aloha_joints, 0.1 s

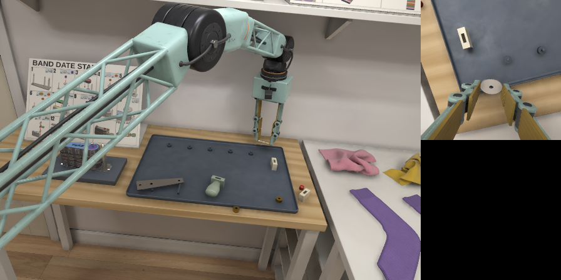R joints 32 64 43 -3 71 -8, 933 -589 61, 1 -5 -100, 40 92 -5, 45. Torso joints 23. Base. Camera -104 -395 644, 86 1 -52, 6 -100 8
[0.565, 1.117, 0.756, -0.044, 1.232, -0.140, 0.25, 0.023, 0.000, 0.000, 0.000]

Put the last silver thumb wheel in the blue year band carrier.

[0.590, 1.061, 0.881, -0.004, 1.192, -0.178, 0.20, 0.023, 0.000, 0.000, 0.000]
